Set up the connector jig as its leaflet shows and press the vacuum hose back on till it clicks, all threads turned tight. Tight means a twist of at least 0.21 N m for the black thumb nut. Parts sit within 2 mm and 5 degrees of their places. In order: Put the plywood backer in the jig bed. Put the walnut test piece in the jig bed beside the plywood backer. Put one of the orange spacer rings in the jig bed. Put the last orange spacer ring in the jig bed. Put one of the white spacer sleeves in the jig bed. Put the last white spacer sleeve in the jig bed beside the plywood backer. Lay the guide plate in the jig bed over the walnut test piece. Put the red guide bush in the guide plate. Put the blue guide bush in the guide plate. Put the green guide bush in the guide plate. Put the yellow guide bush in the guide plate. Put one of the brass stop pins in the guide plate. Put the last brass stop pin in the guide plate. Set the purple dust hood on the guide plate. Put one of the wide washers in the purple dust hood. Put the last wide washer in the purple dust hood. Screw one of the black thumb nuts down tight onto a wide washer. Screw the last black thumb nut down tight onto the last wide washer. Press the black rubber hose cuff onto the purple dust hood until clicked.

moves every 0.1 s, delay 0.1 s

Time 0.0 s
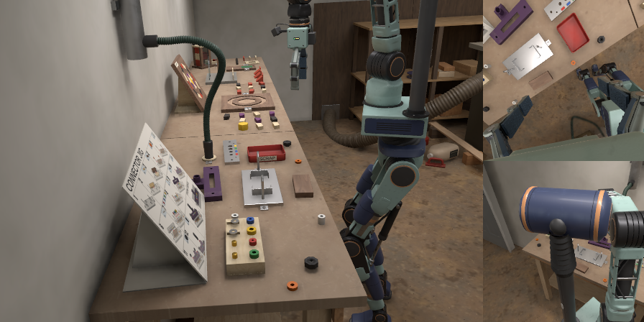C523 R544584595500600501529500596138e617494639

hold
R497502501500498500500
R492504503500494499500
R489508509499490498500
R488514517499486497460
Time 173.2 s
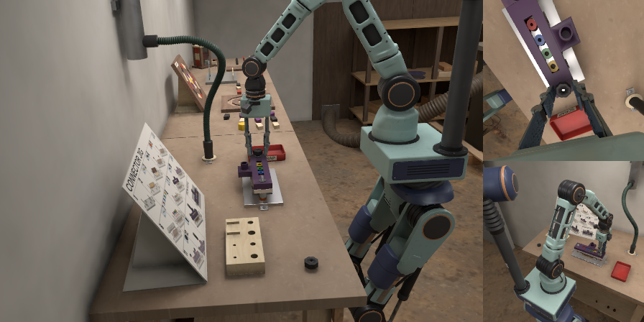C523 R509636585500600501401500514040e569505566

R500500500499522500500
R500500500500542500500
R500500500500551500500
R500500500500552500500
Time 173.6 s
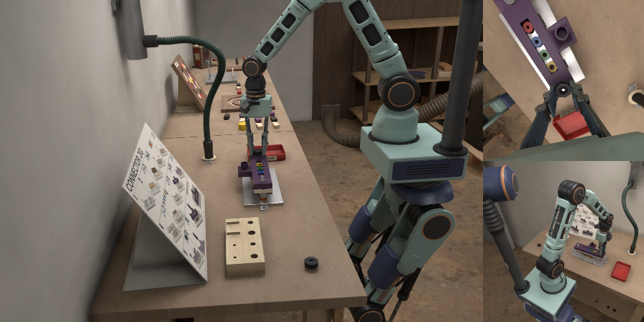C523 R509636585500600500405500530028e569505565

R499500500500551500490e496502484
R499500500500552500500
R499500500500553500500
R499500501500552500500
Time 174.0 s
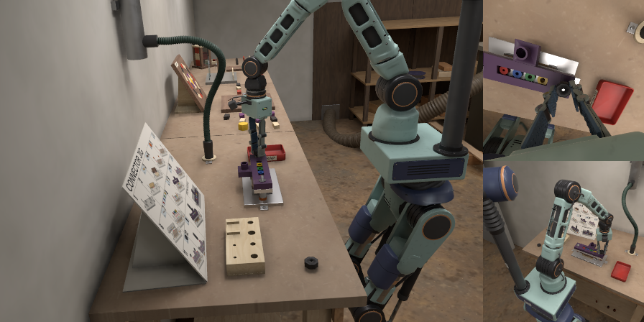C523 R509636585500600500455499589028e567505559

R499500501500551500500
R500500501500552500500
R500500501499551500500
R500500501499551500500
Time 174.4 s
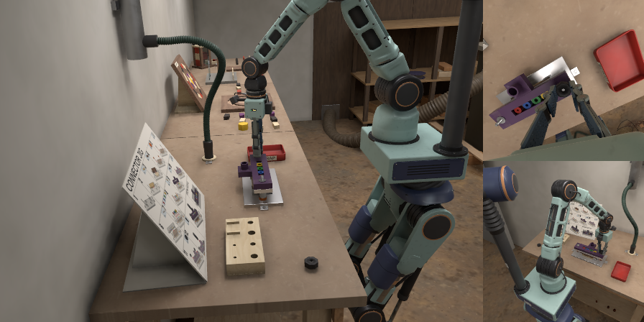C523 R509636585500600501531499595028e566506553

R500500501499552500500e494506484
R500500501499552500500
R500500501499552500500
R501500501499552500500
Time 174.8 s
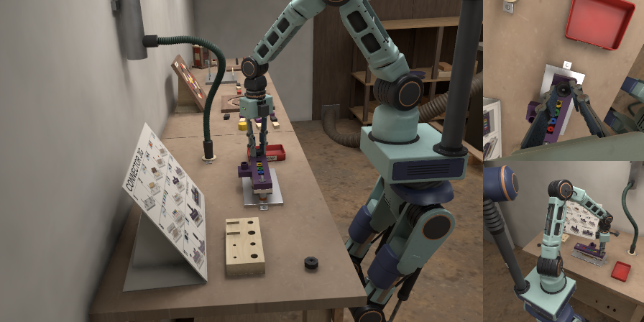C523 R509636584500600501589500546028e563508546

R501500501499552500500
R501500501499552500500
R501500501499552500500
R501500500500552499500e493512479
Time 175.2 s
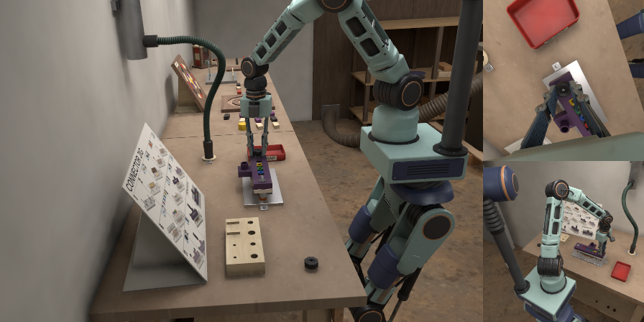C523 R509636584500600500595500469028e561511539

R501500500499551499500
R501500500499552499500
R501500500499552499500
R501500500499551499500e492516480
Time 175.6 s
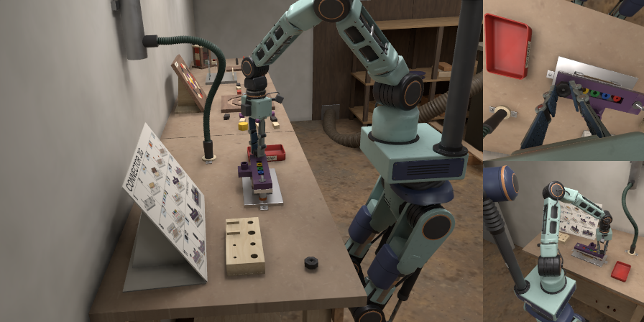C523 R509636585500600500545500410028e558516531

R501500499499552499500
R501500499499551499500
R501500499499551499500
R501500499499549499500
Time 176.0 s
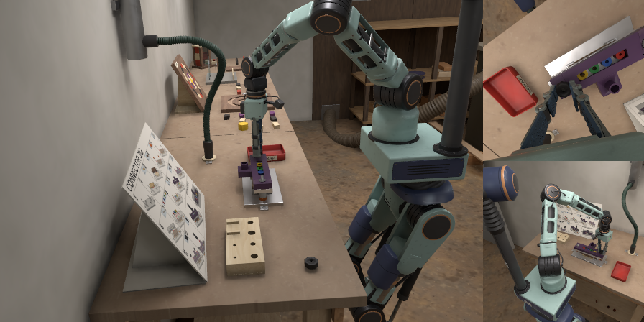C523 R509636585499600501469500405028e555523522

R501500499499530500500
hold
hold
hold
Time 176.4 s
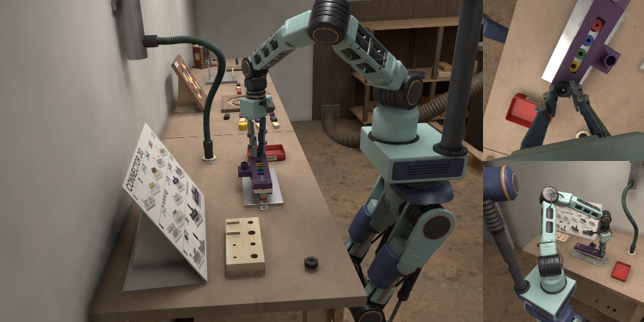C523 R509636585500600501429500429028e553528518

R501500499499498500512
R501500499499494500500
R501500499499476500500e501493508
R500500500499457500500
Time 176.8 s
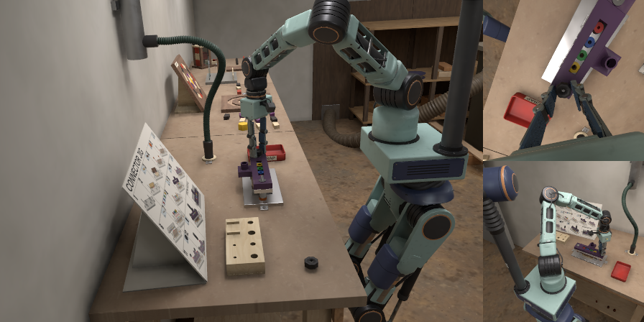C523 R509636584500600500436500423040e553527519

R500500500500450500500
R500500501500448500500
R501500501500449500500
R500500501500449501500
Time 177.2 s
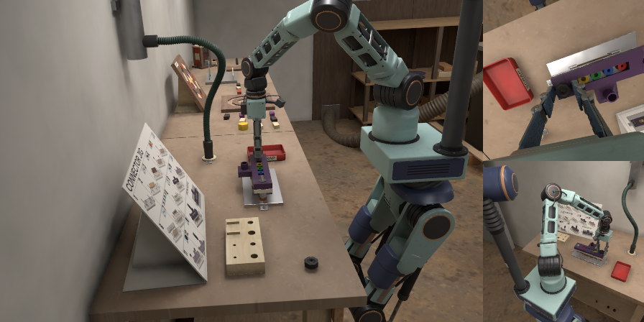C523 R509636584500600500506500400040e556521525

R500499500500449501500
R500499500500449500500
R500500500500448500500e505490517
R500500500500449500500
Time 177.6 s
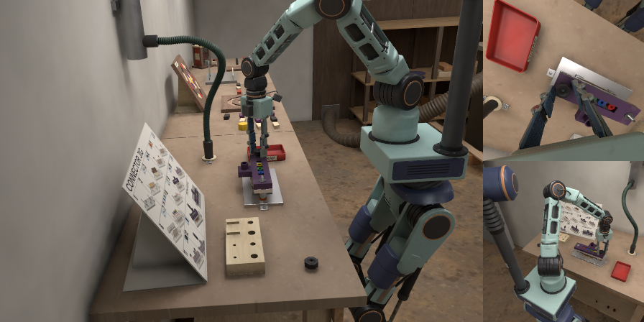C523 R509636585500600500575500434040e559514534

R500500500500449501500
R500500501500448501500
R500500501500449500500
R499500500500448500500
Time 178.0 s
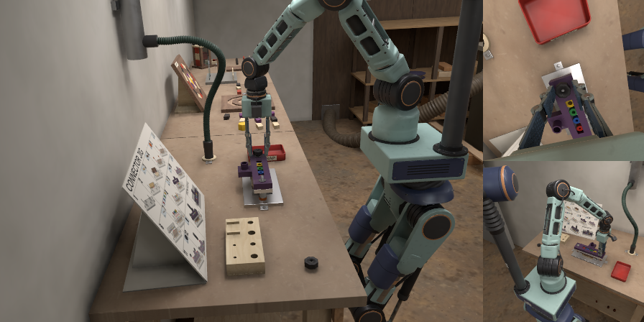C523 R509636585500600500600500505040e562510542

R499500500500448500500
R500499500500448500500
R500500500500449500500e504496512
R500500500500448500500
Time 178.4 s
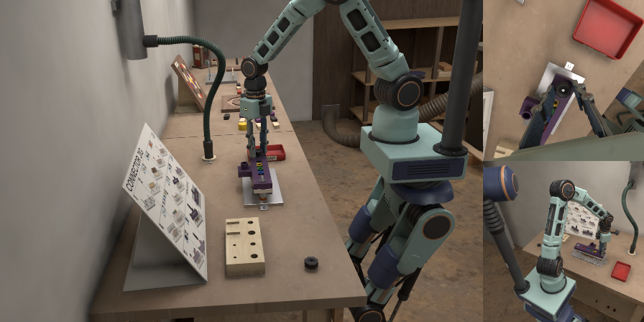C523 R509636585500600500567500575040e564508550

R500500500500448500500
R500500500500448500500
R500500500500449500500
R500500500500449500500
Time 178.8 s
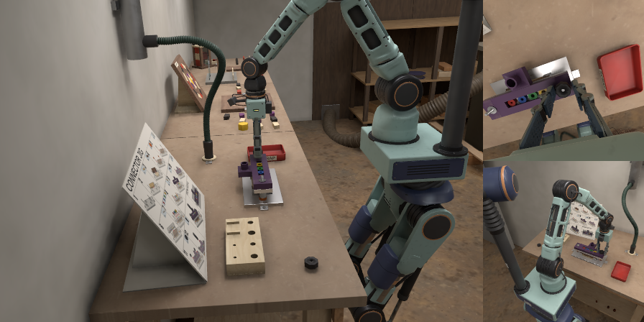C523 R509636585500600501494499600040e566506555

R500500500500448500500
R500500500500448500500
R500500500500449500500
R500500500500449500500e503499509
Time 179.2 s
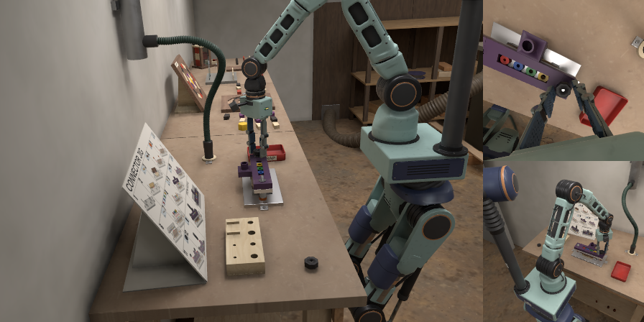C523 R509636585500600501426500567040e567505561

R500500500500448500500
R500500499500452500481
R500500500500472500500
R500500500499495500500
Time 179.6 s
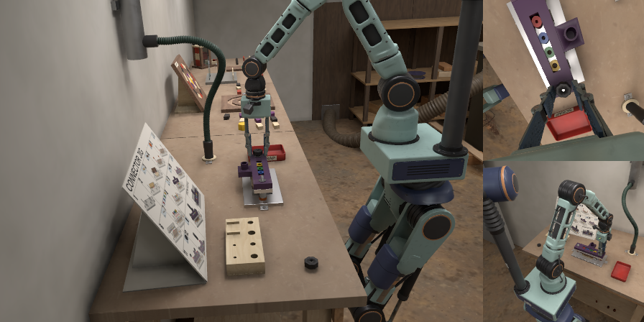C523 R509636585500600501400500506040e569505566

R500500500499522500500
R500500500500543500500
R500500500500551500500
R500500500500552500500
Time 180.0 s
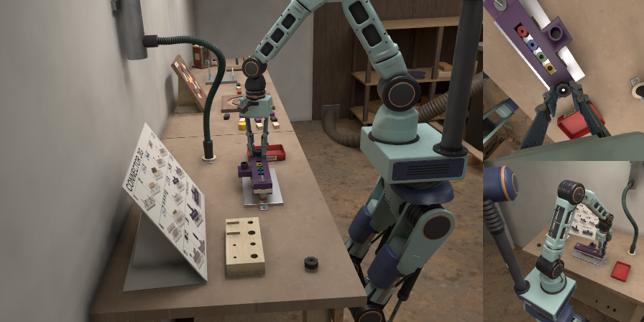C523 R509636585500600500405500531028e568505565

R499500500500551500490
R499500500500552500500e495502484
R499500500500552500500
R499500500500552500500
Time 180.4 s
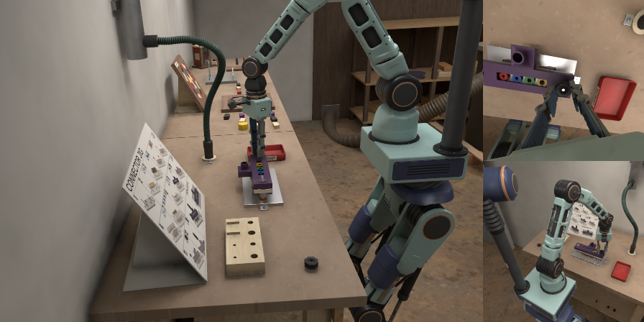C523 R509636585500600500464500593028e567505559

R499500501500551500500
R499500501500551500500
R500500501500551500500
R500500501499552500500
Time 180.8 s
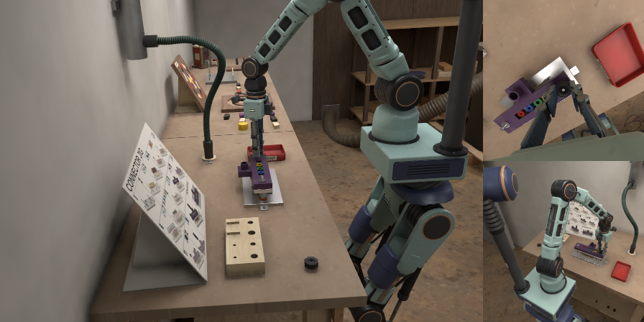C523 R509636585500600501531499595028e565506553

R500500501499553500500
R500500501499552500500e494507483
R500500501499552500500
R501500501499552500500
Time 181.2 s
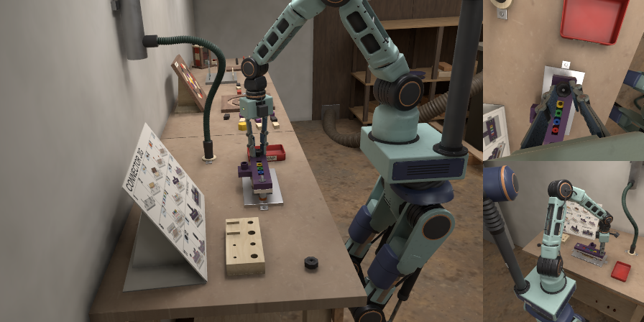C523 R509636584500600500593500537028e563509546

R501500501499552500500
R501500501499552500500
R501500501500552499500
R501500500500552499500
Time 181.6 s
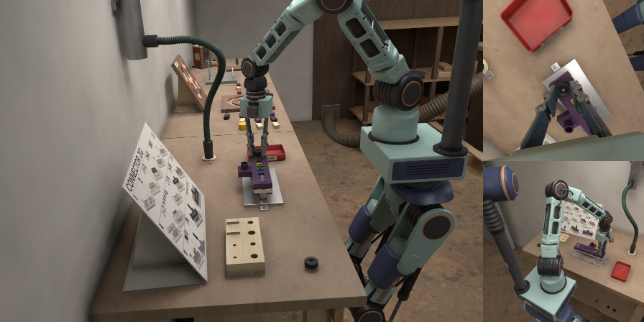C523 R509636584500600500592500460028e561512539

R501500500499552499500e493513479
R502500500499552499500
R502500500499552499500
R502500500499552499500
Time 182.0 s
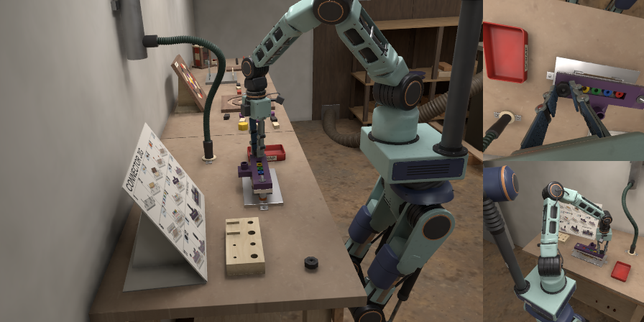C523 R509636585499600500536500407028e558517530

R501500499499551499500
R501500499499551499500
R501500499499552499500e492519482
R501500499499548499500
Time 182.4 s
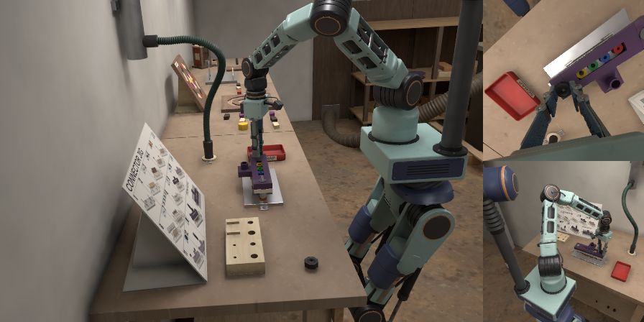C523 R509636585500600501459501409028e555523523

R501500499499529500500
R501500499499510500500
hold
hold
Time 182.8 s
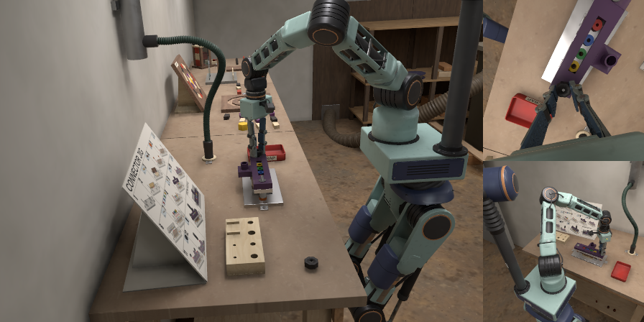C523 R509636585500600501429501429028e553528518

R501500499499498500512
R501500499499494500500
R501500499499476500500
R500500500499457500500
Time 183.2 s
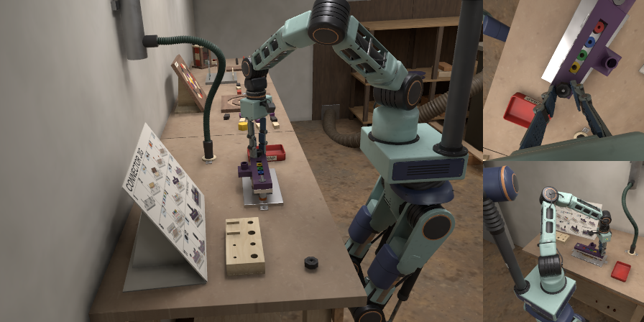C523 R509636584500600500436500423039e553528518

R500500501500450500500e505484516
R501500500500449500500
R501500500500448500500
R500500501500448501500
